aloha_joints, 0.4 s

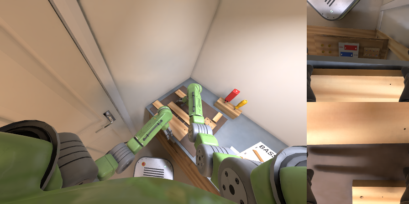R joints 3 23 14 57 38 -115 -12, 582 -227 27, 0 0 -100, 68 73 0, 126, tips 18 -87 138, 18 87 138, -18 87 138, -18 -87 138. L joints -38 -20 54 61 39 -117 -56, 376 -33 27, 0 0 -100, 69 73 0, 126, tips 19 87 138, 18 -87 139, -18 -87 139, -18 87 138. Torso joints 827. Base. Camera 104 6 811, 55 5 -83, 10 -100 0
[-0.665, -0.351, 0.945, 1.070, 0.685, -2.048, -0.973, 1.00, 0.019, 0.087, 0.138, 0.018, -0.087, 0.139, -0.018, -0.087, 0.139, -0.018, 0.087, 0.138, 0.058, 0.395, 0.245, 1.000, 0.669, -2.012, -0.208, 1.00, 0.018, -0.087, 0.138, 0.018, 0.087, 0.138, -0.018, 0.087, 0.138, -0.018, -0.087, 0.138, 0.827, 0.000, 0.000, 0.000]

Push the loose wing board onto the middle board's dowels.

[-0.667, -0.319, 0.909, 1.048, 0.660, -2.002, -0.995, 1.00, 0.019, 0.087, 0.138, 0.018, -0.086, 0.138, -0.018, -0.087, 0.138, -0.018, 0.087, 0.138, 0.051, 0.384, 0.232, 1.001, 0.648, -1.973, -0.222, 1.00, 0.018, -0.087, 0.138, 0.018, 0.087, 0.138, -0.018, 0.087, 0.138, -0.018, -0.087, 0.138, 0.827, 0.000, 0.000, 0.000]
